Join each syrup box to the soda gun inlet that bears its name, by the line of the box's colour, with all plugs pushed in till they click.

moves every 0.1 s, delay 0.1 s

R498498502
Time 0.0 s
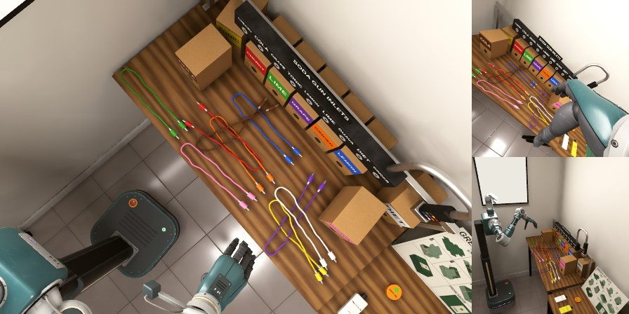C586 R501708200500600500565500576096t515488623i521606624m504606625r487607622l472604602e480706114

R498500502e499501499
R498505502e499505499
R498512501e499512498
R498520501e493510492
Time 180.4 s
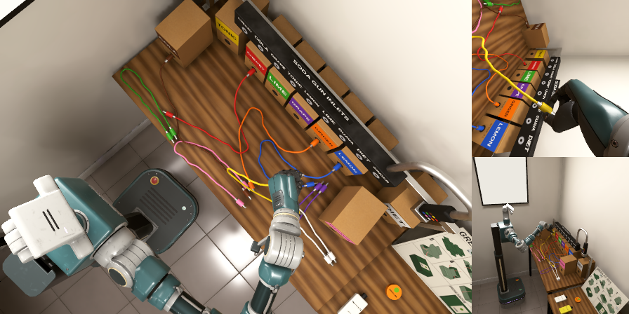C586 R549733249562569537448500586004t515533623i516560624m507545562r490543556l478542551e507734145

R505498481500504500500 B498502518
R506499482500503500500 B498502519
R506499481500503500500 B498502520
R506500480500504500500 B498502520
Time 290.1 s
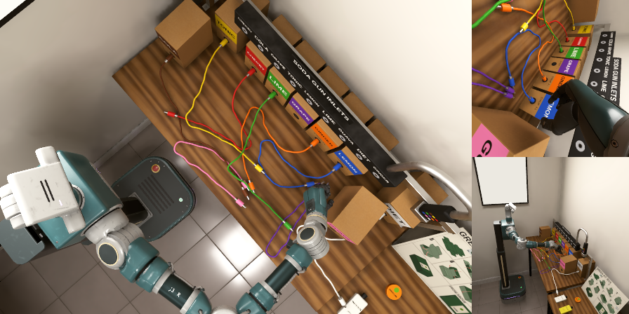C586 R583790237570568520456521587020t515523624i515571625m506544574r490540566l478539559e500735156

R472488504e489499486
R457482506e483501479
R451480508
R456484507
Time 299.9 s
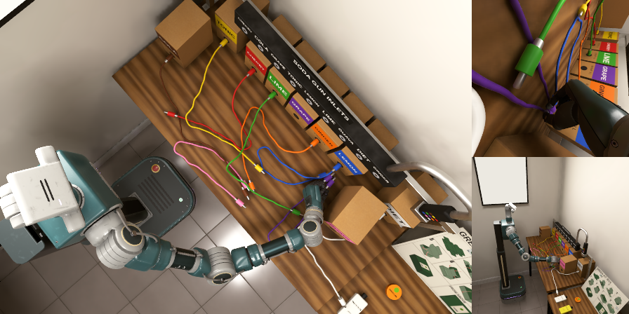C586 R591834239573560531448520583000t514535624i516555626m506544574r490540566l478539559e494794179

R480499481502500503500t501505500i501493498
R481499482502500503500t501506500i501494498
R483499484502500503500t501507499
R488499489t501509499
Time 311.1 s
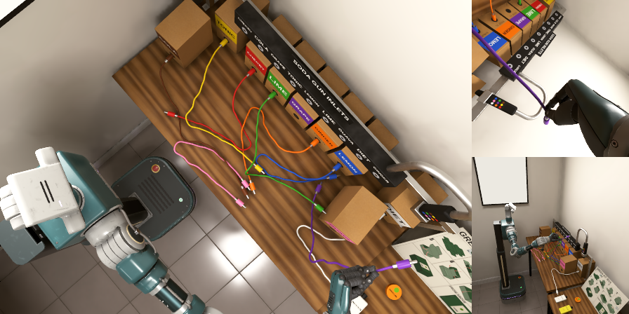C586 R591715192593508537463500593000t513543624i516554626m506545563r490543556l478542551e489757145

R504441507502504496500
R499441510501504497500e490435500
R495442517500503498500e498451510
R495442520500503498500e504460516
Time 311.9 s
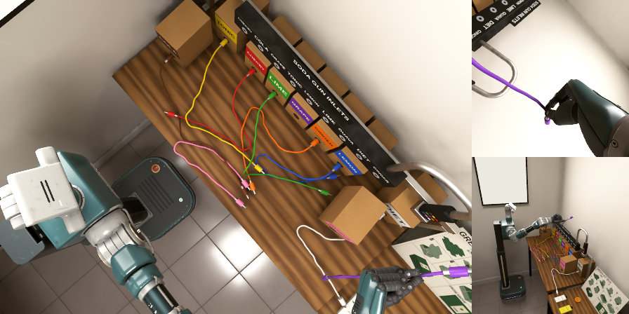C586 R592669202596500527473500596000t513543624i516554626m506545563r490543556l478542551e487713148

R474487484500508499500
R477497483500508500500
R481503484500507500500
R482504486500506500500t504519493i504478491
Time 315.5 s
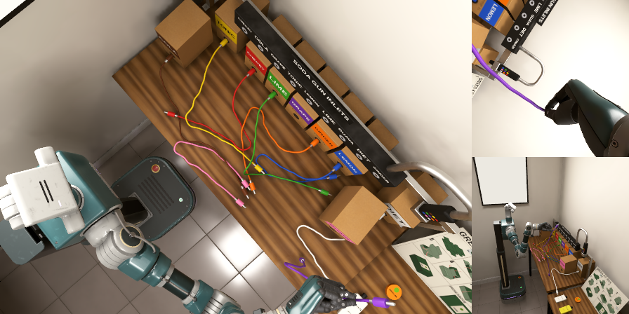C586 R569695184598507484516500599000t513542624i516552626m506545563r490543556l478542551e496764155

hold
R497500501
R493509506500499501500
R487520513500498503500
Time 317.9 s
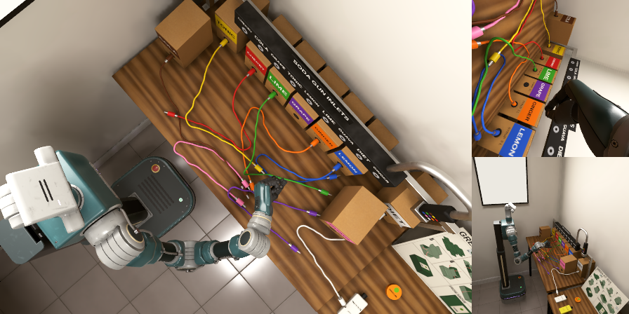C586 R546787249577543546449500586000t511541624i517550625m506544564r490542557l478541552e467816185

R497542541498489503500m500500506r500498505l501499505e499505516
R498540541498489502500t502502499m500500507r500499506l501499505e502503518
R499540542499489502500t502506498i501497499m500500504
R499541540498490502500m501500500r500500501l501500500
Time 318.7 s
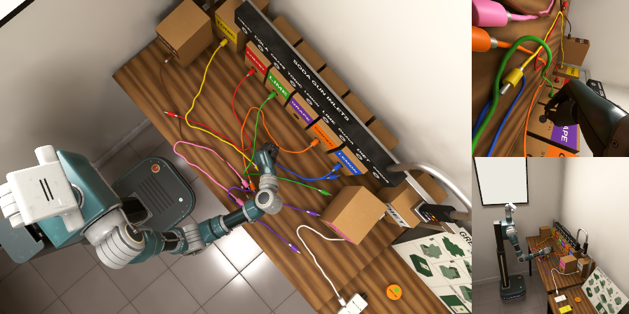C586 R545824279558554561427500569000t513541624i518551626m506544570r490541562l479540556e469818198

R497527500494499505500t502505498i501497499l501500500
R498521499495500504500t502504498i501498499r500500499l500500499
R499513499t501502499i499501500m500500501r500500501l500499500
R499505499499500501500m500500502l500500501
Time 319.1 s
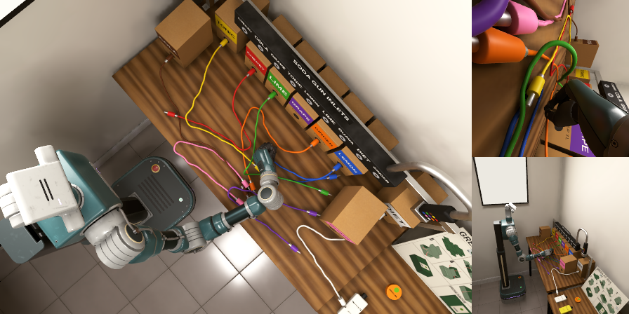C586 R544834279554561558427500568000t513540624i519549625m506544569r490541561l478540556e469819199

Rt502504499i500501500
Rr500500501
hold
Rt501504499
hold
hold
Ri500502500
Rt502503499
hold
Rt501503499
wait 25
Rt501503498
hold
hold
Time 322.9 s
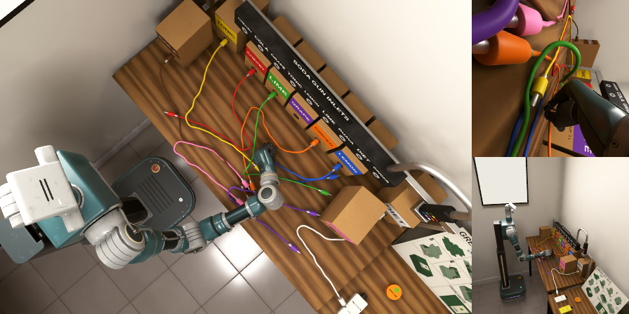C586 R544834278554561558427500568000t513539623i519549625m506544571r490541563l478540557e469818199

R500486499t501504499i501502500m500500499r500500499l501500499
R502471496500501500500t501499500i500506501m500499500r499500500l501500500
R506458487499505500500t501489501i499516502m500500502r500500502l500500501
R509456479499510501500t501483500i498523501m500500504e509494492
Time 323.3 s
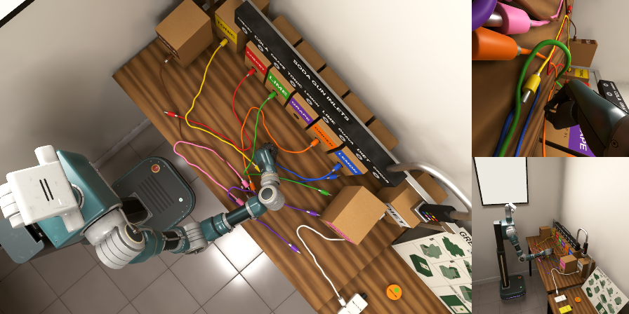C586 R545829278554561558427500569000t513539623i519549625m506544570r490541563l479540556e471818199

R513467471499515501500i498518500l500500502e501498490
R514483467499519501500i498509499r500500502e494502489
R515495465499521502500t501498500e489504487
R515498464499521502500i499499500l500499501e489504489
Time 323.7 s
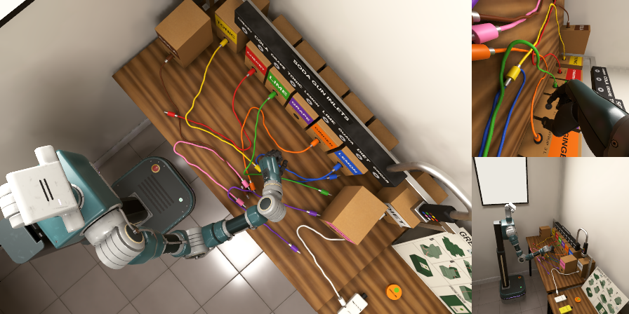C586 R550816267563563546441500581019t513523623i517571626m506544574r490541565l478540559e471817194

R515499465499521502500t501501501i499499500e489503492
R515498465499521502500e490503494
R516498465499521502500t500501501e492503496
R516498465499521501500t500501500
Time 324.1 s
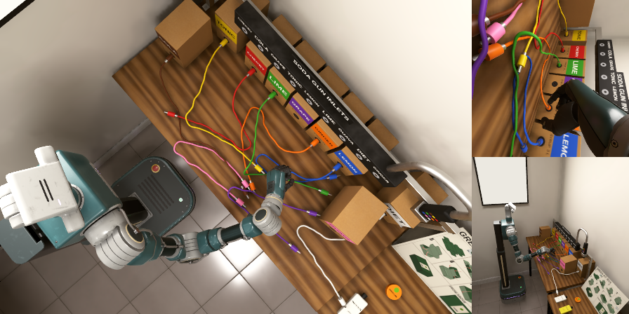C586 R557815251571565525467500595019t514523624i516570626m506544574r490541566l478539560e467818191

R516498466499522502500t500501500
R516498466499522502500
R517498466500521502500t500501500e499501504
R517501466500520502500e499501506
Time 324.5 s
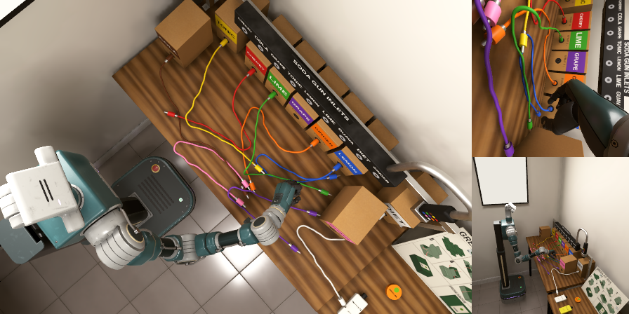C586 R564815236574567502497500600018t515524624i516570626m506544574r490541566l478539560e465819190

R520511468500519502500e500501506
R522521471500516501500e500501505
R518526481500510500500
R512522491
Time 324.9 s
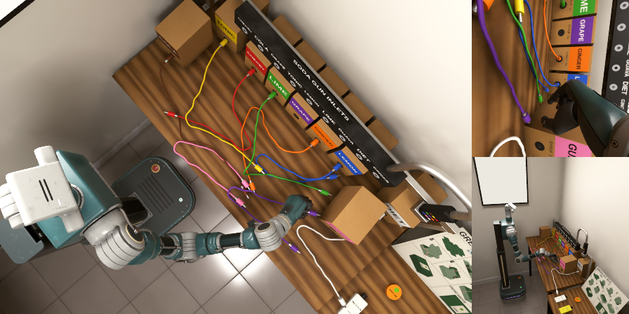C586 R573819222570569484523500597017t515525624i516570626m506544574r490541566l478539560e465819192

R504513498
R500505500
R499500501
hold
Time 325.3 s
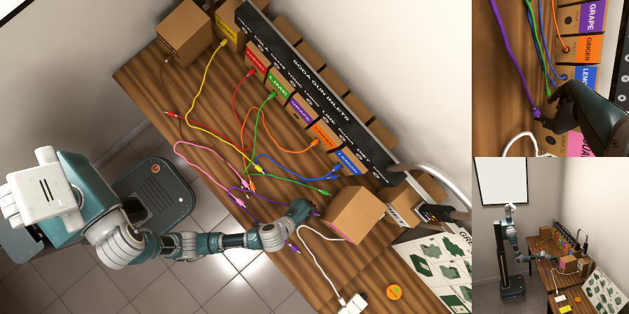C586 R576825220570569481526500597017t515525624i516570626m506544574r490541566l478539560e464820193

hold
hold
hold
R506508497499501499500
R512516495499502498500
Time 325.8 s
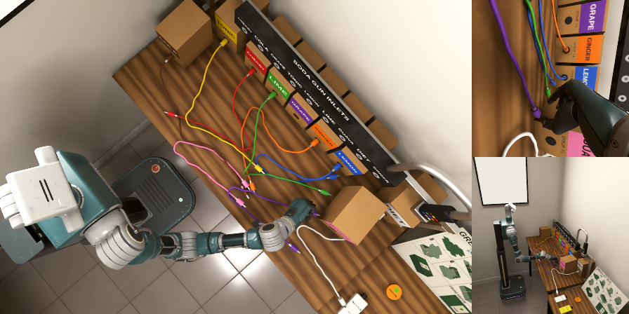C586 R576826220570569481526500597017t515525624i516570626m506544574r490541566l478539560e464820193

R512521495499502497500
R506519498
R501512499500501499500
R499504500
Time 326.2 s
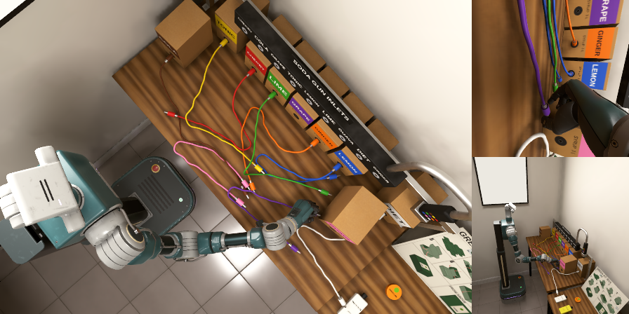C586 R581834218571567479528500596017t515525624i516570626m506544574r490541566l478539560e464820193

R499500500
hold
hold
Ri499499499
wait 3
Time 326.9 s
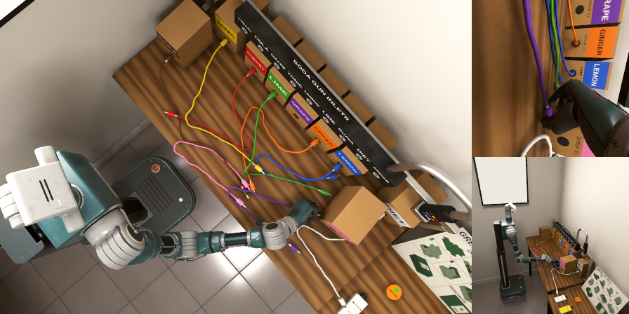C586 R581834218571567479529500596016t515525624i515569625m506544574r490541566l478539560e464820193

Rt500502500i500499500
Rt500504500i500497500
hold
Rt500504500i500497500
Rt500504500i500497500
Ri500497500
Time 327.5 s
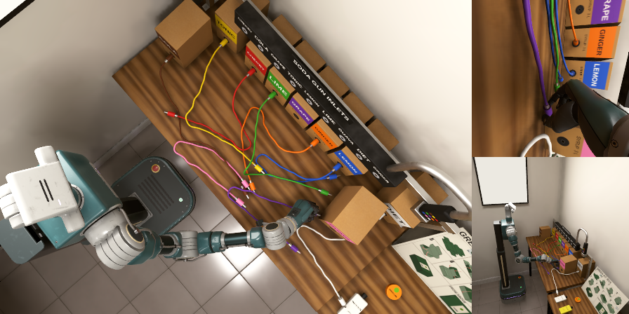C586 R581834218571567479529500596009t515530624i515566625m506544574r490541566l478539560e464820193

Rt500503500i500497500
Rt500504500i500497500
Ri500496500
Rt501505499i501495499
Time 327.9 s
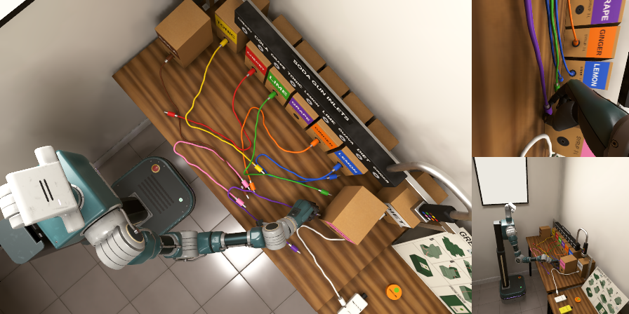C586 R581834218571567479529500596006t515533625i515563626m506544574r490541566l478539560e464820193

Rt502518493i503482493m500500497r500500498l501500498
Rt504530486i506470485r500500497
Rt504533484i506467483m500500497l501501497
Rt504533484m500500497r500500497
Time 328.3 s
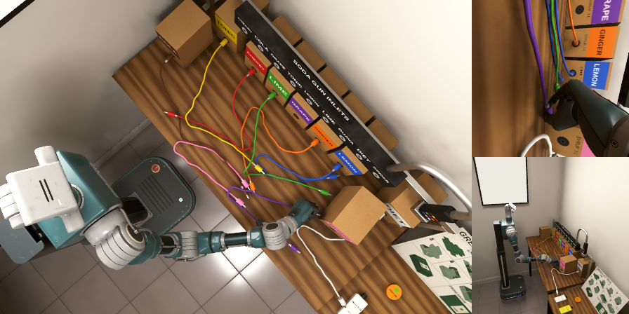C586 R581834218571567479529500596002t515535624i516561625m506544572r490540564l479539557e464820193

R498497500t504530486i506470486m500500497r500500497l501500497
R497487501500499500500t502522491i503477491m500500497r500500497l500500498
R494475503500497500500t502514495i502485495m500500497r500500497l500500498e505498499
R484464510500493501500m500500497r500500497l500500498
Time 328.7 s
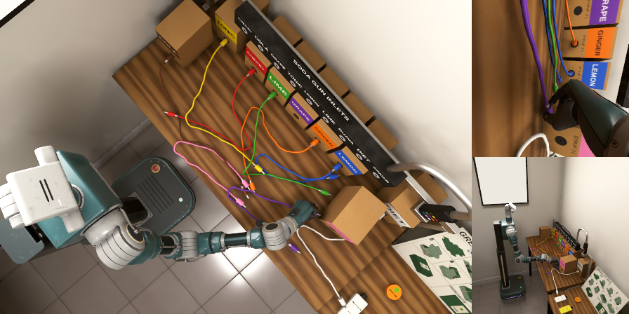C586 R580830218572567480527500596003t515535624i515562625m506544568r490540560l479540555e465819193

R474461518501488502500m500500497l500501498
R470465530500484502500t502516494i503482493m500500497r500501497l500501498
R472474540500481502500t502520493i503479492m500500497l500501498e508496498
R475482548500480501500t503523491i504476490m500501498e510496505
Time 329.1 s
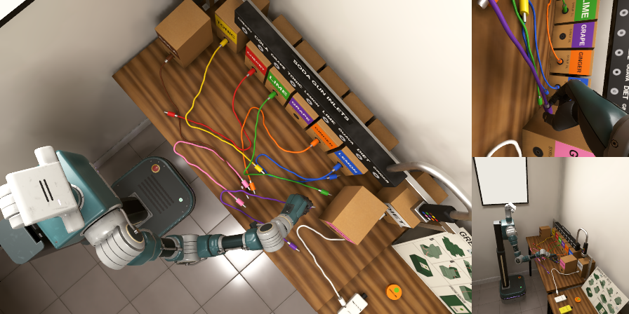C586 R571818227572569492511500599003t515534624i516561625m507544564r490541557l478541552e466819190

R477485550500480500500t503527489i505473488r499501499l500501499e511496508
R477486550500480500500t503526489i505475489m500501499e512496509
R477486550500480500500t504527489i505473488r500502499e514495512
R478486550501480500500t504530486i506470485e516494514
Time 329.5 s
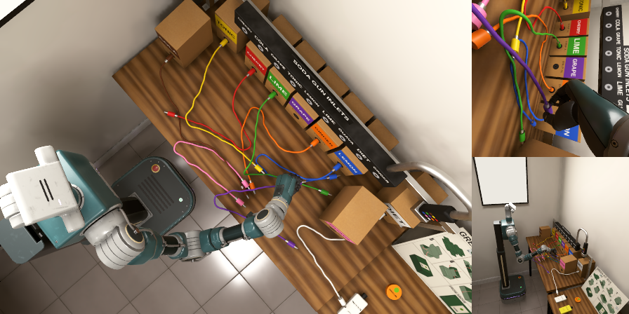C586 R562812248571569512483501599003t515535624i515561625m507545563r490542556l478542551e470817193

R479488551501480500500t505533484i507467483e516493517
R480491552500481500500e516492520
R483495553500482500500t504530486i506470485e516491524
R487501554500483500500t503526489i505473488e514492527
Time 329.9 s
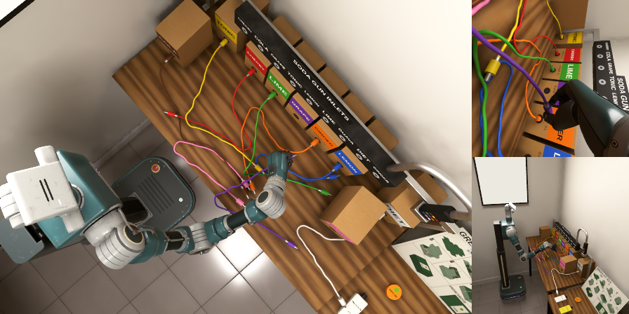C586 R554808273565569532455500589003t515535624i515561625m507545562r490543556l478542551e477814202

R491507554500485500500t504528488i506472487e513492529
R495512552501487500500t504527489i505473488e510491530
R497515548501489500500t504528488i506472487e508491529
R498513537500492500500t504531485i506469484
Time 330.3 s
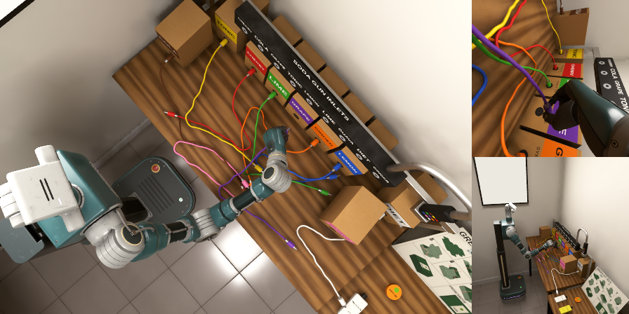C586 R552812292558569543441500580003t515535624i515561625m507545562r490543556l478542551e481811211

R498509525500495500500t505533484i507467483
R499504512
Rt504526489i505474488
R499499501t502518493i503481493m500500499r499501499l500501499
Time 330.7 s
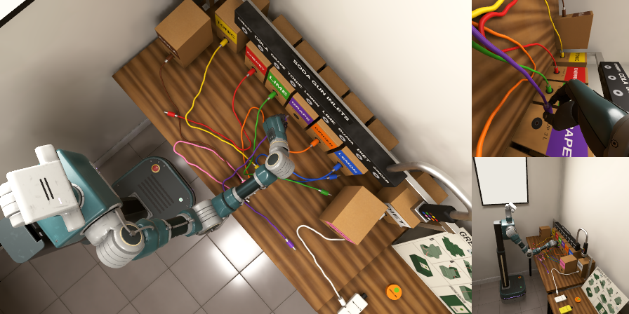C586 R552816301555569546436500576003t515535624i515561625m507545562r490543556l478542551e483809218

Rt502514495i503485495
hold
Rm500500501l501499501
hold
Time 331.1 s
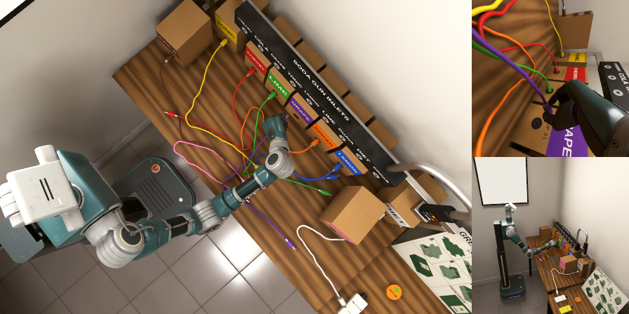C586 R552816301555569546436500577004t515534624i516561625m507545561r490544555l478543550e483809218

hold
R504505499499499501500r500499501
R510512499498499502500
R514517498497499503500
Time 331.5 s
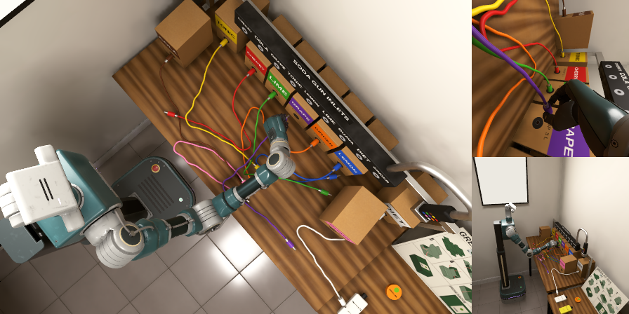C586 R553817301554570546435500576004t515534624i517561625m507545562r490543556l478542551e483809218

R515518499497499503500
R513514501498499502500
R509510504498499501500
R506504506499500501500
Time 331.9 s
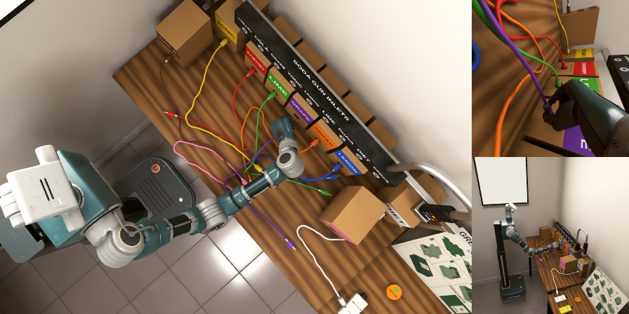C586 R559824301551574545434500575004t515534624i517561625m507545562r490543556l478542551e487805220

R505501507
R504498505
R504498503
R503498503t503517494i502483493
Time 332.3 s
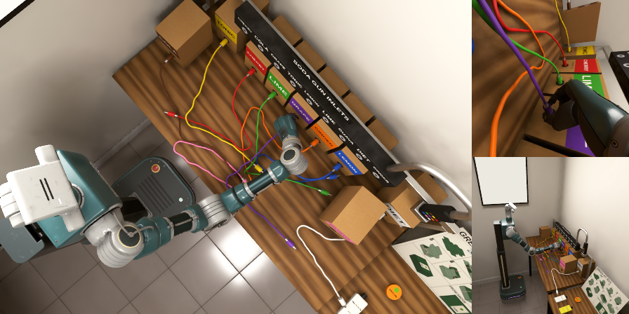C586 R561825303550575544434500575004t516534624i517561625m507545563r490543556l478542551e489802223

R503500504t502520493i502479492
R503500504500500499500t503524491i503476490
R502500504t503527488i505473488
R502499502t503530486i506470486
